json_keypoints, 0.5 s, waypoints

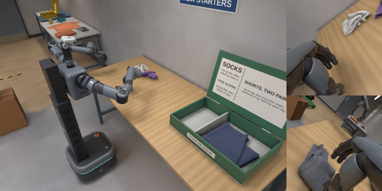R 493 -114 87, -2 24 -97, -7 97 24, 57, tips 16 10 124, 27 83 125, 6 84 125, -16 84 121. L 495 343 183, 0 0 -100, -100 -8 0, 47, tips 16 -15 124, 26 -78 125, 6 -78 124, -15 -78 121. Base. Camera -363 -1563 1076, 48 67 -56, 79 -61 -6
{"right": {"points": [495.7, -142.6, 203.3, 495.4, -150.6, 77.6, 490.3, -76.4, 96.2], "thumb": [16.4, 10.2, 123.9], "index": [26.9, 83.3, 124.7], "middle": [5.6, 83.5, 124.8], "ring": [-15.9, 83.5, 121.1]}, "left": {"points": [495.0, 343.2, 303.5, 461.7, 340.3, 183.5, 528.2, 345.6, 183.5], "thumb": [16.4, -15.1, 123.7], "index": [26.4, -78.2, 124.5], "middle": [5.6, -78.5, 124.5], "ring": [-15.4, -78.4, 121.1]}, "base": [0.0, 0.0, 0.000]}

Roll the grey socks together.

{"right": {"points": [484.0, -141.3, 171.3, 480.7, -151.1, 45.7, 493.4, -76.6, 63.4], "thumb": [16.5, 10.1, 123.9], "index": [27.3, 83.5, 124.8], "ring": [-16.3, 83.7, 121.2]}, "left": {"points": [494.5, 343.1, 303.8, 461.1, 340.1, 183.7, 528.1, 345.5, 183.8], "thumb": [16.5, -15.6, 123.7], "index": [26.6, -78.3, 124.5], "middle": [5.6, -78.8, 124.5], "ring": [-15.0, -78.6, 121.1]}}
